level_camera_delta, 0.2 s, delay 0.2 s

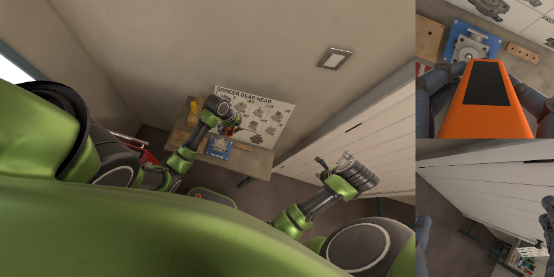R 544 675 171, 59 64 48, 50 -77 41, 126, tips 0 -75 146, 12 74 147, -12 74 147. L 107 717 358, 0 100 1, 100 0 -1, 35, tips 0 27 143, 12 -26 145, -12 -25 146. Base. Head 20 66. Camera 918, 0 91 41, 100 0 0

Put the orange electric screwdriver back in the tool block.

R500500500i500500500m500500500 L490456516500500500485t500468485i500526491m500526491 B500500500
